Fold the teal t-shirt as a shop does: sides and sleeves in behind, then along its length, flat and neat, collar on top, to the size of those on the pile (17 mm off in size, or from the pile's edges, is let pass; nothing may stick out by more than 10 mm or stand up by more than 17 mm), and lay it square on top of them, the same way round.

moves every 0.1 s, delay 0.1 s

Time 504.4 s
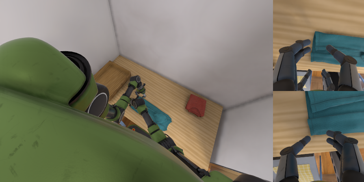C563 R495729325504600506580500441042t500470645i512529647m488529647e544654236 L513729353497600496582500443041t500529645i512471647m488471647e467656287

R499500499500500500500 L502501497500502500500
R500500499
hold
hold
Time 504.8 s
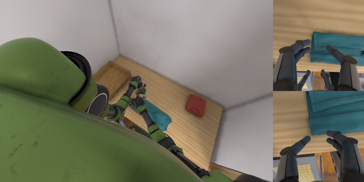C563 R494730325504600506580500440042t500470645i512529647m488529647e543654236 L514730352497600496580500440041t500529645i512471647m488471647e467656287

R500501499 L501501498
R500503499 L501503498
R500508499 L501508498
R501513499499500500500 L501513498501500500500
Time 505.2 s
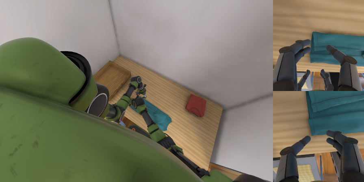C563 R494731325504600506580500440042t500470645i512529647m488529647e543654236 L514731352497600496580500440041t500529645i512471647m488471647e468656287

R501516499 L502516498
R501517500499500501500 L502517498
R501517500 L503516499
R501517500499500501500 L502516498501500499500
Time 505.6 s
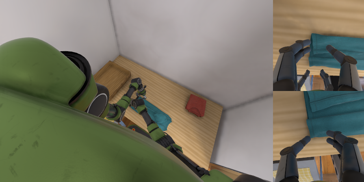C563 R494736325504600504580500440042t500470645i512529647m488529647e542653238 L514736351497600496580500440041t500529645i512471647m488471647e468656288

R500517499 L502517498
R500516499499500501500 L502516497
R500512499 L502513499
R500508499 L501508498
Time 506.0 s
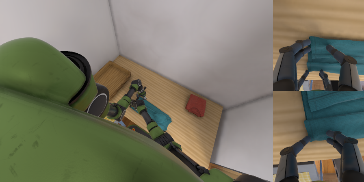C563 R494742326503600503580500440042t500470645i512529647m488529647e541652241 L515742351498600497580500440041t500529645i512471647m488471647e469656289

hold
R500501499
hold
hold
R500500499 L500500499
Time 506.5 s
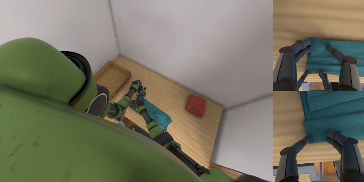C563 R494744326502600503580500440042t500470645i512529647m488529647e541652243 L515744351498600497580500440041t500529645i512471647m488471647e469656290

R500501499 L500502499
R501502499 L500503499
R501503499 L500504499
R501503499 L500504499
R500503498 L500504499t500501500
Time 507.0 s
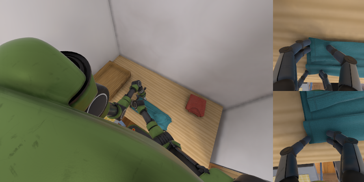C563 R494745326502600503580500440042t500470645i512529646m488529647e541651243 L515745351498600497580500440041t500529645i512471647m488471647e469656291

L500505499
L500504499t500501501
Lm500499500
hold
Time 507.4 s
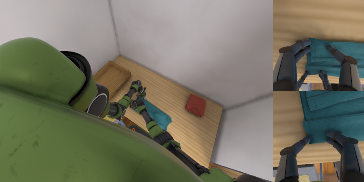C563 R494745326503600503580500440042t500470645i512529646m488529646e540651244 L515745352498600497580500440041t500529645i512471646m488471646e470655292

Ri500500501
Lt500502501i500499501
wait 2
R501502498t500505500i500495500m500495500 L501503498t500495500i500504500m500504500
R503502497 L502503497i500505500m500505500
R504502497t500505500m500495500 L503503496t500495500
R504502496t500505500i500495500m500495500 L503503496t500495500i500505500m500505500
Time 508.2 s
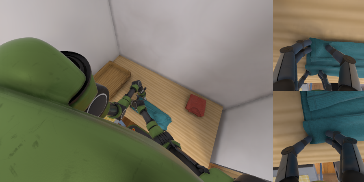C563 R495745326503600503580499440035t500474645i512526646m488526646e540651244 L516745351498600497580500440035t500526645i512474646m488474646e470655292

R504502496t500505500i500496500m500495500 L503503496t500495500i500504500m500505500
R504502496t500505500i500496500m500495500 L503503497t500496500i500504500
R504502497t500505500i500496500m500496500 L503503497t500496500i500504500m500505500
R504502497t500505500i500497501m500496500 L503503497t500496500i500504500m500504500
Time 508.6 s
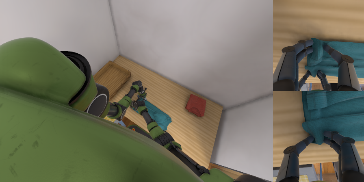C563 R496745325503600503580500440025t500479645i512521646m488520646e541652243 L517745351498600497580500440026t500521645i512478646m488479646e470656291

R504502496t500505500i500497501m500496500 L503503496i500504500m500504500
R504502496t500505500i500497501m500496501 L503502496t500497501i500504501m500505500
R505502496t500505500i500496501m500496501 L503503496t500497501
R505502496t500505500i500496501m500496501 L504503496t500497501i500504501m500505500
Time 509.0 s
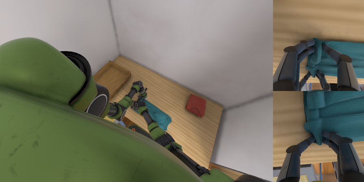C563 R497745324502600503580500440015t500484646i512517646m488516647e542652241 L518745350498600497580500440017t500516645i512482646m488484647e470656291

R505503496t500506500i500496501m500495500 L503503496t500496500i500505500m500505500
R504503497t500506500i500496501m500495500 L503503496t500496500i500505500m500505500
R503503497t500506500i500496501m500495500 Lt500496501i500506500m500506500
Rt500502499i500495500m500495500 Lt500496501i500501500m500506500
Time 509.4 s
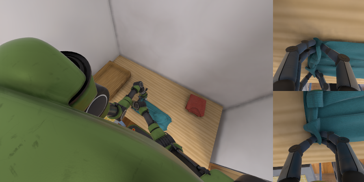C563 R498745324502600503580500440006t500488647i512512647m488511647e543653240 L519745349498600497580500440010t500512645i512484647m488487647e470656291

R502502498i500495500m500494500 Lt500495500m500507499
Ri500499500m500494500 Lt500500499m500508499
Rm500493499 L500503498t500495498i500505499m500506498
Rm500493499 Lt500487494i500512496m500512494
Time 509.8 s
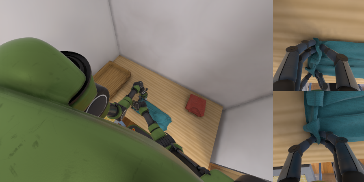C563 R498745324502600503580500440004t500487647i512510647m488507648e543653240 L519745349498600497580500440007t500511646i512484647m488489648e470656291

Rt500508497i500495498m500494497 Lt500478489i500518493m500518491
Rt500516492i500488495m500488494 Lt500477487i500517492m500520490
Rt500524487i500482492m500483490
Rt500525487i500482492m500481490
Lt500479489
Rt500524487
hold
R500500498 L500501498
R501498497 L500498498
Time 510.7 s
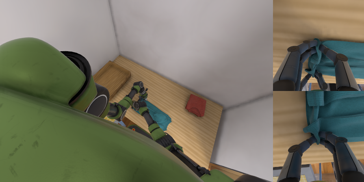C563 R498745323502600503580500440001t500488646i512508646m488506647e543653239 L519745349498600497580500440001t500508644i512489645m488491647e470656290

R501495497501499501500 L501495498
R502490496502499501500 L502490497
R503484496503500501500 L503484496
R505479495503500502500 L504478495
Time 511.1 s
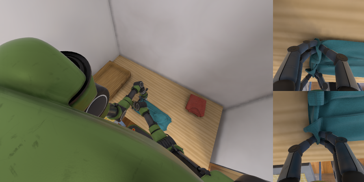C563 R499743322502600504581501441001t500488646i512507646m488506647e544654237 L520743348498600497580500440001t500508644i512489645m488491647e470656289

R506474494504500502500 L505474495499500501500
R508471492504500502500 L508471494
R510470491503500502500 L510469492
R513470489502500501500 L512469489
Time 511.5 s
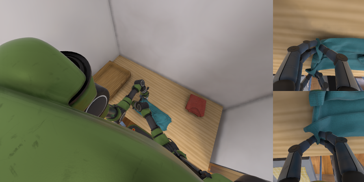C563 R501734321499600509580506441001t500488646i512507646m488505647e548656230 L522734347497600496580500440001t500508644i512489645m488491647e469656287

R515471488 L515470488
R517472486 L517472487
R518473486 L518473486
R519475485 L519475484
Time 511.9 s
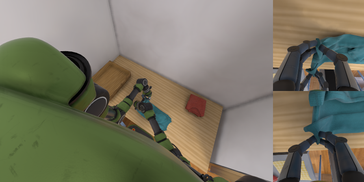C563 R506724317499599510580507441001t500488646i512507646m488505647e551657222 L527724343497600496580500440001t500508644i512489645m488491647e468657284

R520477484 L520476484
R521479482499500499500 L521479482
R523482481 L523481482
R525485480498500498500 L524484480
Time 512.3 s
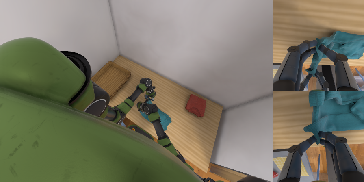C563 R513716311499600510580507441001t500488646i512507646m488505647e554657214 L534716337497600496580500440001t500508644i512489645m488491647e468657282

R526487480498500497500 L525486480
R526488480498500497500 L526488480
R527489479498500497500 L526489479
R526491479 L526492479
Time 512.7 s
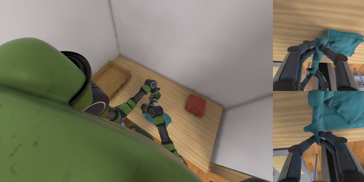C563 R522711305501600508580504441001t500488646i512507646m488506647e556657207 L543711331497600496580500440001t500508644i512489645m488491647e469657282

R527494479499500498500 L526494479500500500500
R527498479 L526497479
R527501479500500500500 L527501479501500501500
R527505478501500501500 L526504479502500502500
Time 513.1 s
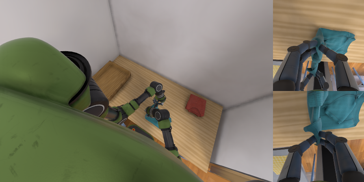C563 R532709298503600507580502441001t500488646i512507646m488506647e557656199 L552709323496600496580501440001t500508644i512489645m488491647e471656283

R527507479501500502500 L526507479502500502500
R527510479502500502500 L526509479502500502500
R526511480502500502500 L526511479502500502500
R525514480502500502500 L524513480502500502500
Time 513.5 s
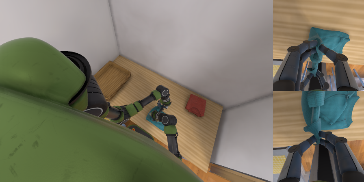C563 R542713290500600509580505441001t500488646i512507646m488505647e553653188 L562713316492600499580506440001t500508644i512489646m488491647e477655284

R523516481502500502500 L523515481502500502500
R522519482502500502500 L521519483502500502500
R520522483502500502500 L519522484502500502500
R519525485502500503500 L517525485502500502500
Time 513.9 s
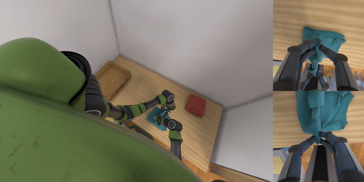C563 R550718284497599511580509441001t500488646i512507646m488505647e548652184 L569718310490599501580509441001t500507644i512489646m488491647e482655285

R517527486502500503500 L517526486502500503500
R516527487502500502500 L515527487502500503500
R514528488502500502500 L514527489502500502500
R512526490502500502500 L511526490502500502500
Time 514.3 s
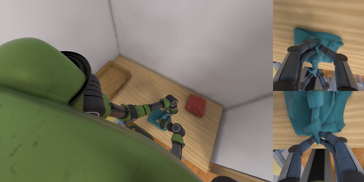C563 R556727279494599513580513441001t500488646i512507646m488505647e542651184 L575728306486599504579514441001t500507644i512489646m488491647e489653286

R509524492502500502500 L508523492502500502500
R506519494 L506518494
R504515495501500501500 L504514496501500501500
R502510497 L503510497
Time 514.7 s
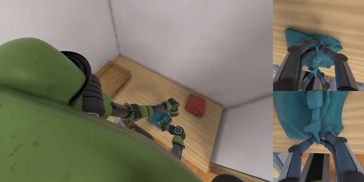C563 R559735277491598515579516441001t500488646i512507646m488505647e539652187 L578736303483598506579517441001t500507644i512489646m488491647e495650286

R501506498 L501506498
R500503499 L500503499
hold
hold
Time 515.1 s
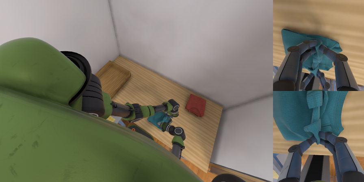C563 R560738276491598516579517441001t500488646i512507646m488505647e539652189 L579738303483598506579517441001t500507644i512489646m488491647e497650286

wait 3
R498499500
L498499500
R498499500
R499499500500500501500
hold
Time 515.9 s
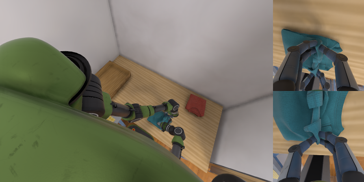C563 R559738276491598516579517441001t500488646i512507646m488505647e539652188 L579738303483598506579517441001t500507644i512489646m488491647e497650286

hold
R499501500500500499500 L499501500500500499500
R499503500499500498500 L499502500499500498500
R498504500498500497500 L499503500498500497500
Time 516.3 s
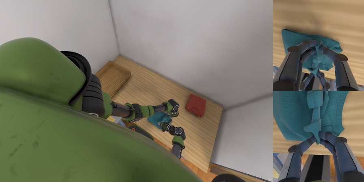C563 R559738277490598516579517441001t500488646i512507646m488505647e539652189 L579738303483598506579517441001t500507644i512489646m488491647e497650286

R498504500498500496500 L499504501498500496500
R499504500498500496500 L499504501498500496500
R499504499498500497500 L499503501498500497500
hold
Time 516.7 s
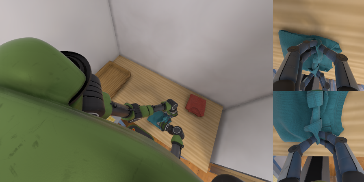C563 R559739277494599513580513441001t500488646i512507646m488505647e540652188 L579739303487599504580513441001t500507644i512489646m488491647e496650287

L499501500
R499500500500500499500
hold
hold
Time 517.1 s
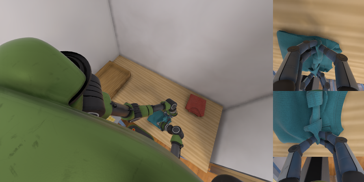C563 R559740277496599512580511441001t500488646i512507646m488505647e541652188 L579740303488599502580511441001t500507644i512489646m488491647e496650287

Rm500482491 Lt500480489m500519491
R500500498t500515492i500493496m500491495 L501500499500500499500t500489493i500507496m500510494
R503500497499500499500t500496498i500509500m500509499 L503500497499500498500t500508500i500493500m500494499
R505500495498500498500t500483500i500520501m500518500 L505500496498500498500t500521501i500484501m500482500
R506499495498500497500t500480501i500521501m500521500 L506499495498500497500t500523502i500482501m500480500
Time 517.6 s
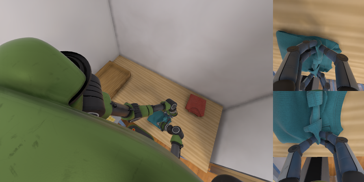C563 R560740276496599512580510441003t500489645i512509646m488507646e541652188 L580740303489599502580510441003t500509643i512487645m488489646e496650287

R506499494498500497500t500484501i500516501m500518501 L506499494498500497500t500518501i500487501
R506500494498500497500t500493500i500507500m500510500 L506499494498500497500t500507500i500494500m500493500
R506500494498500497500t500499500i500502500m500504500 L506500494498500497500t500501500i500499500m500498500
R507500494498500497500 L507499494498500497500
